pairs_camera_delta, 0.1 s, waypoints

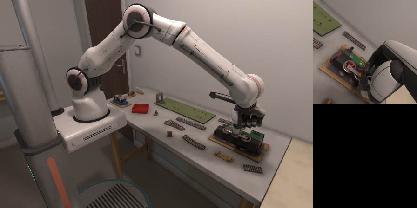R 372 131 751, 3 90 43, 65 -34 68, 0, tips 26 51 155, 26 81 157, 9 63 99, -14 59 89, -31 57 80. Camera 1376, -2 -91 -42

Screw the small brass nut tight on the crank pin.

position x=-1 y=+0 z=+1 grip=+5 thumb thumb_x=-9 thumb_y=-3 thumb_z=+0 index index_x=+8 index_y=+2 index_z=+0 middle middle_x=+0 middle_y=+0 middle_z=+0 ring ring_x=+0 ring_y=+0 ring_z=-1 little little_x=+1 little_y=+0 little_z=+0
